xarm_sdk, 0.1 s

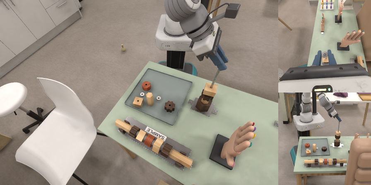R 572 176 291, 12 63 -77, 98 -19 0, 21. Camera 951 47 656, -52 -24 -82, -23 96 -14
arm.set_servo_cartesian([571.6, 175.7, 291.0, -180.0, -40.0, 78.8])
arm.set_gripper_position(161)

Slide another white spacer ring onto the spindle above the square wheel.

arm.set_servo_cartesian([571.0, 173.1, 276.2, -180.1, -42.5, 78.9])
arm.set_gripper_position(0)
